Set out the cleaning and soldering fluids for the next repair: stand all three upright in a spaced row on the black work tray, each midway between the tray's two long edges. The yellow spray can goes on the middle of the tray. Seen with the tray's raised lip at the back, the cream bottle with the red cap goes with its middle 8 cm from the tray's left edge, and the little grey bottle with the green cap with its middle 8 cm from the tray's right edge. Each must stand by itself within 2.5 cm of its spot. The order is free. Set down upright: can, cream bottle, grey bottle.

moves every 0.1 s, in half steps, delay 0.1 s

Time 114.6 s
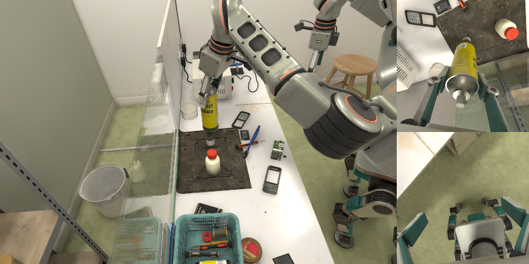C544 R601632459500600500551500586144e639571534 L499612402476595517443500418055e559581324

L496574441
L499594467500502500500
L499588486
L501568496e500538482
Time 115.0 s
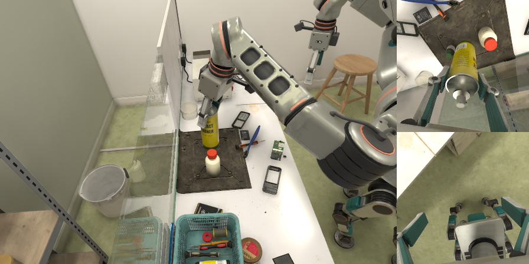C544 R601632459500600500551500586144e639571534 L498624392476596517442500418055e562588316

L500540498
hold
hold
hold
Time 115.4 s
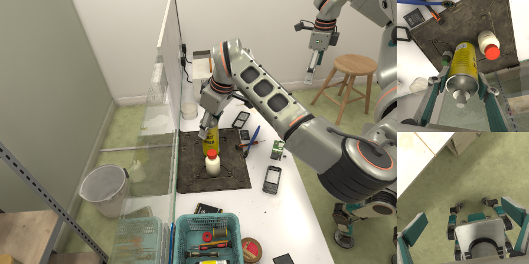C544 R601632459500600500551500586144e639571534 L498631392476596517442500419055e562591315

hold
L500506502
L500512502
L502516500
L500516500
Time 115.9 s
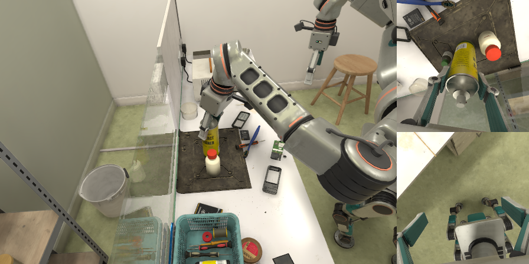C544 R601632459500600500551500586144e639571534 L498632392476596517442500419055e562592315

L500512498
hold
hold
L502502500500500500523
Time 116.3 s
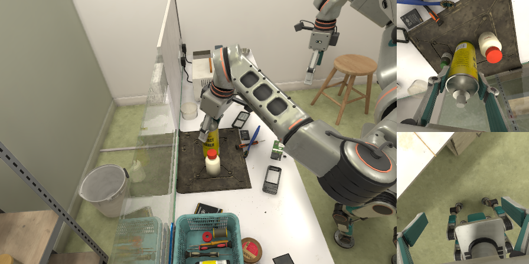C544 R601632459500600500551500586144e639571534 L498634392476595517442500419055e562592314

hold
hold
L500502500
hold
hold
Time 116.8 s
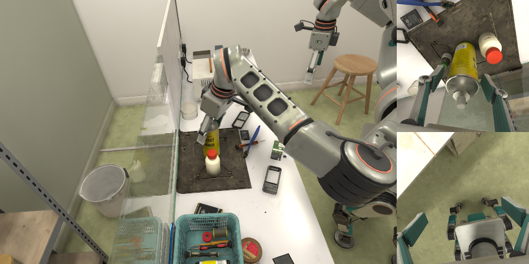C544 R601632459500600500551500586144e639571534 L498634392476596517442500419078e562593314

hold
hold
L505480497
L511458493
L518422488
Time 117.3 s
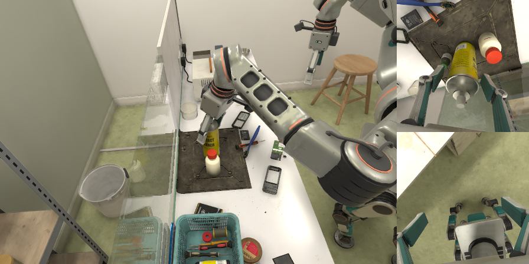C544 R601632459500600500551500586144e639571534 L499632391476596517442500419078e562592314

L525398482
L528384479e510458506
L530384479
L525404484
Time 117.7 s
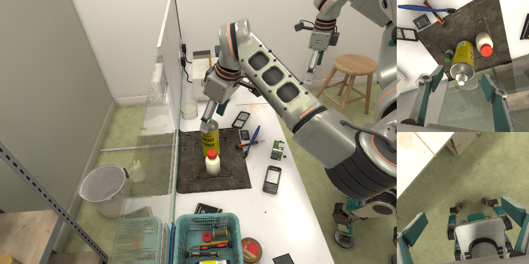C544 R601632459500600500551500586144e639571534 L503615388476595517442500419078e564586314

L518428488
L510460491
hold
L502494500
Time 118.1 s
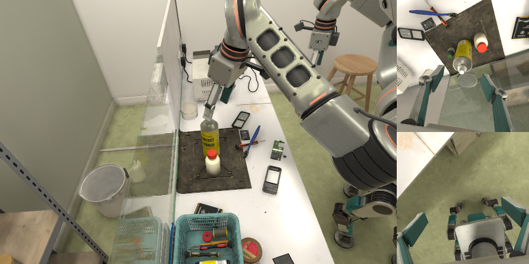C544 R601632459500600500551500586144e639571534 L505605387476595517442500419078e565581315

hold
hold
hold
hold
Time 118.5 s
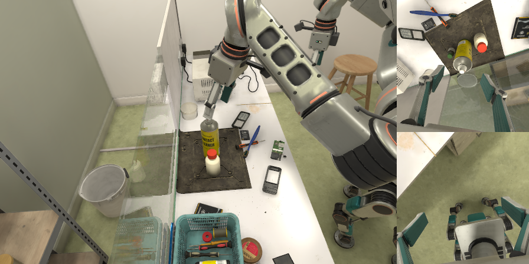C544 R601632459500600500551500586144e639571534 L505605387476595517442500419078e565581315

hold
hold
hold
hold
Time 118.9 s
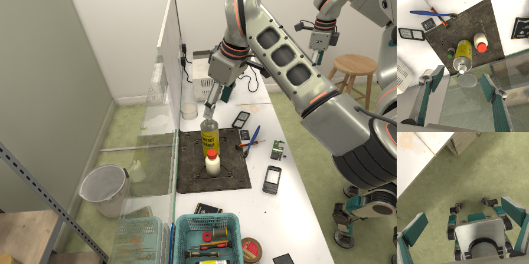C544 R601632459500600500551500586144e639571534 L505605387476596517442500419078e565581315

hold
hold
hold
hold
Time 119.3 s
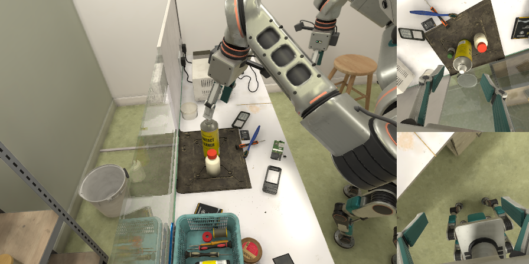C544 R601632459500600500551500586144e639571534 L505605387476596517442500419078e565581315

done
